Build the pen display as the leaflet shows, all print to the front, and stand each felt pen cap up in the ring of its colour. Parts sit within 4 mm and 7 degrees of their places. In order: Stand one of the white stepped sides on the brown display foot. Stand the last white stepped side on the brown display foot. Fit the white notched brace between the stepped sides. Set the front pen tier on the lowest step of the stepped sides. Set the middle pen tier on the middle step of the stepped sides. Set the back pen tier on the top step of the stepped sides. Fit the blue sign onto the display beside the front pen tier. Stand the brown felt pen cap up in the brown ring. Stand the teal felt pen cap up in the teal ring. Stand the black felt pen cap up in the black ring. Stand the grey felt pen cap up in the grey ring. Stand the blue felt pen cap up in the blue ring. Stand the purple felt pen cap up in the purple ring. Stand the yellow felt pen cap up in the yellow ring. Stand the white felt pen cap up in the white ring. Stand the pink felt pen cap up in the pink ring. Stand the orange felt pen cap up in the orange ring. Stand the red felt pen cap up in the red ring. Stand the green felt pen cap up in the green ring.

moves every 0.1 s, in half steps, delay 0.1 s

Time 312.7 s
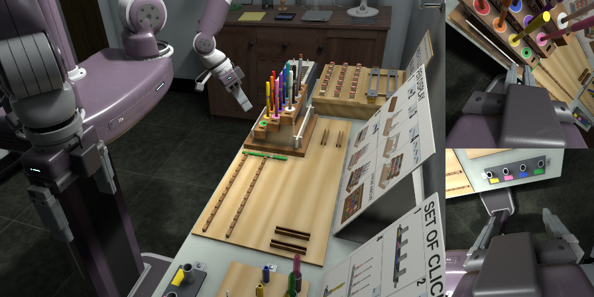C534 R442596350499600500467500406094e420482384 L506636501549586484516473405016e499522523

L491502473514518513500e517482438
L493504475515520510500e515484438
L495504474515520510500
L495504472515520509500
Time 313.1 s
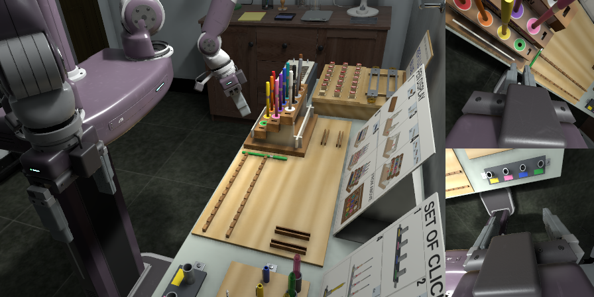C534 R442596350500600500467500406094e420482384 L505637496540591486506483402016e502519510

L495502472516520506500
L495504474516520506500
L497504474516520506500
L499506471516522504500
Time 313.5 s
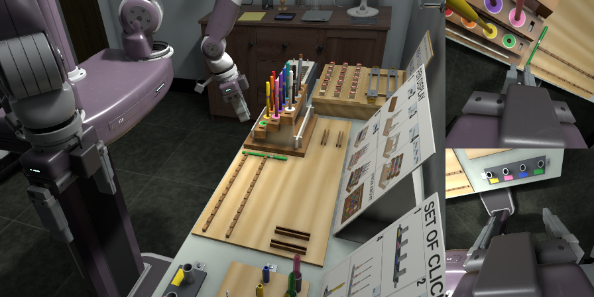C534 R442596350500600500467500406094e420482384 L504638489532594493490496401016e504517496

L500510469514522505500
L506522459510522516500
L512534451509520525500
L525550460513518519500
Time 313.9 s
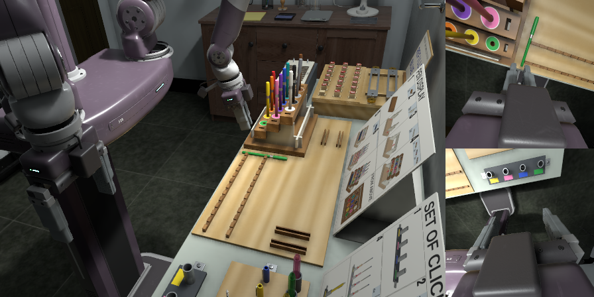C534 R442596350500600500467500406094e420482384 L505642482523597497474503403016e505517482

L536562478516514506500
L530564494514508498500
L515556502510504497500
L503532505
